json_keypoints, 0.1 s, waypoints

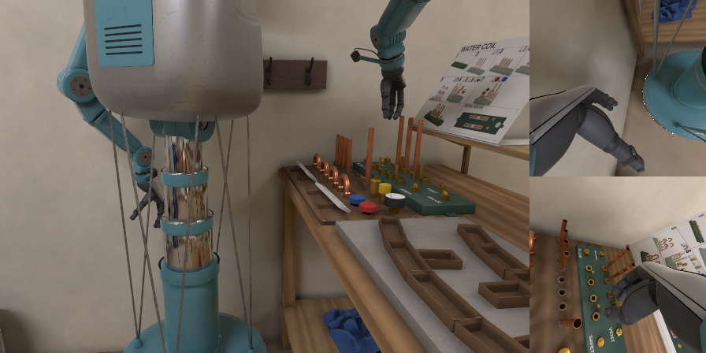R 380 -437 988, -14 0 -99, 97 -18 -14, 23, tips 16 28 124, 21 65 126, 4 66 125. L 71 255 622, -52 0 -85, -85 0 52, 96, tips 15 12 123, 21 -106 124, 4 -106 125. Base. Camera -720 -690 1078, 83 50 -25, 52 -85 0
{"right": {"points": [397.1, -436.9, 1106.8, 359.0, -432.7, 991.0, 400.6, -440.5, 985.0], "thumb": [15.6, 27.6, 124.4], "index": [21.5, 65.2, 125.5], "middle": [4.3, 65.5, 125.3]}, "left": {"points": [133.1, 254.7, 724.6, 21.1, 254.7, 652.3, 120.2, 254.8, 591.9], "thumb": [15.1, 12.0, 123.1], "index": [21.2, -105.7, 124.2], "middle": [4.1, -106.2, 125.3]}, "base": [0.0, 0.0, 0.000]}

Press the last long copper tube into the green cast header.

{"right": {"points": [353.6, -402.4, 1090.5, 313.6, -396.5, 975.4, 355.7, -405.4, 968.6], "thumb": [15.6, 26.9, 124.9], "index": [21.4, 64.3, 124.6], "middle": [4.3, 65.4, 125.4]}, "left": {"points": [132.0, 254.8, 725.6, 20.2, 254.9, 653.2, 119.3, 255.0, 593.0]}, "base": [-0.1, 0.0, 0.000]}
